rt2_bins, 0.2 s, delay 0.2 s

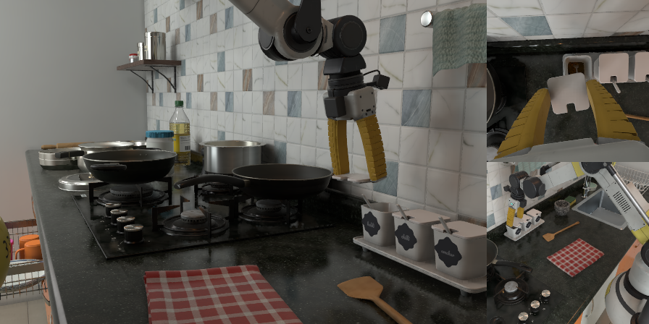R 773 -31 148, 22 -1 -98, 15 -99 4, 69. Camera 190 -722 300, 43 89 -14, 90 -44 0

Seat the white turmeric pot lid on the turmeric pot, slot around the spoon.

0 139 124 127 128 127 127 104
